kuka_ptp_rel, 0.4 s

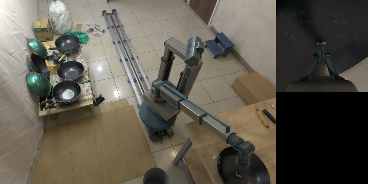R joints -78 113 215 202 0 -92 56, 240 870 582, 8 36 -93, -39 87 31, 1. Torso joints 214. Base. Camera 997 644 1827, -43 -43 -79, -75 66 5

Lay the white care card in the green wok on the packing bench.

PTP_REL {A1 -0.02, A2 -0.37, A3 -1.0, A4 -1.0, A5 -0.05, A6 0.35, A7 0.05}
GRIP(27.6)
